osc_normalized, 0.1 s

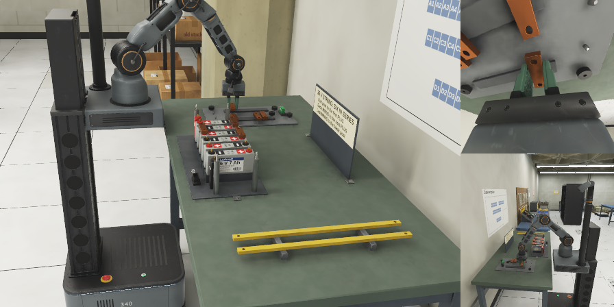R 492 102 46, 0 0 -100, -99 13 0, 21. Base. Camera 54 -1826 739, 20 88 -42, 98 -20 4

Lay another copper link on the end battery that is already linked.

[-0.051, -0.080, 0.064, 0.000, 0.001, 0.014, 1.00, 0.000, 0.000, 0.000]
